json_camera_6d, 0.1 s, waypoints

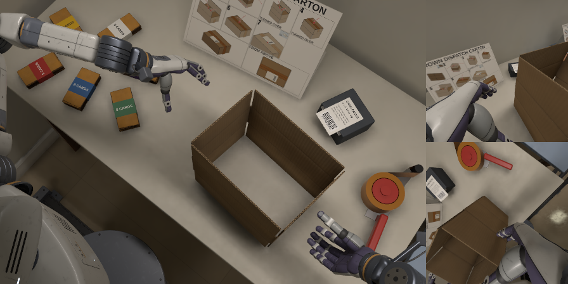R 231 178 998, -69 -59 42, 14 46 88, 96, tips 15 -13 123, 21 102 125, 4 107 125, -12 107 122, -28 105 102. L -66 -120 1170, 33 66 68, -77 60 -21, 96, tips 15 12 123, 21 -106 124, 4 -106 125, -12 -107 121, -28 -104 103. Base. Camera 1317, 0 -33 -94
{"right": {"position": [0.231, 0.178, 0.998], "rotation": [0.710, -0.665, 0.234, 0.141, 0.459, 0.877], "gripper": 0.096, "thumb": [0.015, -0.013, 0.123], "index": [0.021, 0.102, 0.125], "middle": [0.004, 0.107, 0.125], "ring": [-0.012, 0.107, 0.122], "little": [-0.028, 0.105, 0.102]}, "left": {"position": [-0.066, -0.120, 1.170], "rotation": [0.540, 0.456, -0.707, -0.775, 0.598, -0.206], "gripper": 0.096, "thumb": [0.015, 0.012, 0.123], "index": [0.021, -0.106, 0.124], "middle": [0.004, -0.106, 0.125], "ring": [-0.012, -0.107, 0.121], "little": [-0.028, -0.104, 0.103]}, "base": [0.000, 0.000, 0.000]}

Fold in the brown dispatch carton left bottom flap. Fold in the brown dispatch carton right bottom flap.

{"right": {"position": [0.230, 0.173, 0.995], "rotation": [0.711, -0.661, 0.238, 0.138, 0.463, 0.876], "gripper": 0.096, "thumb": [0.015, -0.012, 0.122], "index": [0.021, 0.105, 0.125], "middle": [0.004, 0.107, 0.126], "ring": [-0.012, 0.107, 0.122], "little": [-0.028, 0.104, 0.102]}, "left": {"position": [-0.070, -0.124, 1.167], "rotation": [0.260, 0.692, -0.673, -0.943, 0.331, -0.024], "gripper": 0.096, "thumb": [0.015, 0.012, 0.123], "index": [0.021, -0.106, 0.124], "middle": [0.004, -0.106, 0.125], "ring": [-0.012, -0.106, 0.121], "little": [-0.028, -0.104, 0.102]}, "base": [0.000, 0.000, -0.001]}
